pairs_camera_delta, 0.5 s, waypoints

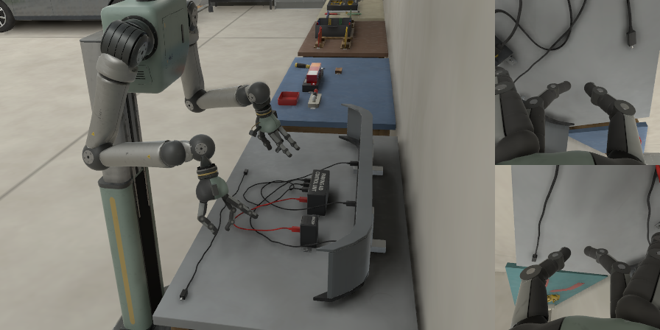R -76 177 1504, 23 97 11, 94 -25 24, 20, tips 0 -20 145, 23 102 129, 0 18 146, -23 101 131. L 96 -65 1968, 24 80 55, -72 -24 65, 20, tips 0 20 144, 23 -100 131, 0 -18 146, -23 -101 131. Base. Camera 896, -4 -91 -42

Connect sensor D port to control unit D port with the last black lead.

R: position x=-86 y=+100 z=-126 rotation rx=+1.0 ry=+25.7 rz=+15.3 grip=+1 thumb thumb_x=+0 thumb_y=+0 thumb_z=+0 index index_x=+0 index_y=+0 index_z=+0 middle middle_x=+0 middle_y=+0 middle_z=+0 ring ring_x=+0 ring_y=+2 ring_z=-2 | L: position x=-94 y=+37 z=+52 rotation rx=-3.9 ry=-27.2 rz=-10.1 grip=+1 thumb thumb_x=+0 thumb_y=+0 thumb_z=+0 index index_x=+0 index_y=-3 index_z=-3 middle middle_x=+0 middle_y=+0 middle_z=+0 ring ring_x=+0 ring_y=-2 ring_z=-1 | base forward=+0 left=+0 turn_left=+0.0
